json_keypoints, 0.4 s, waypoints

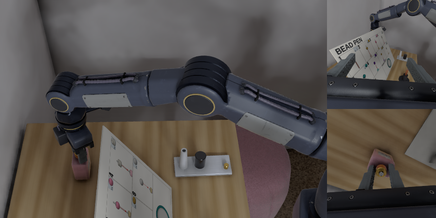R 609 -425 85, 1 1 -100, -42 91 0, 29. L 408 92 292, 26 -96 -13, -97 -26 0, 110. Camera 485 271 1046, -8 -64 -76, -99 12 0
{"right": {"points": [608.4, -425.6, 204.6, 619.5, -447.0, 84.5, 598.7, -402.4, 84.7]}, "left": {"points": [377.5, 207.1, 307.6, 345.3, 75.4, 292.0, 471.0, 108.8, 292.3]}}

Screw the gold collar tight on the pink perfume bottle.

{"right": {"points": [608.2, -426.3, 205.1, 632.0, -432.1, 85.0, 585.0, -417.6, 85.1]}, "left": {"points": [377.6, 207.4, 307.5, 345.3, 75.7, 292.0, 471.0, 109.0, 292.1]}}
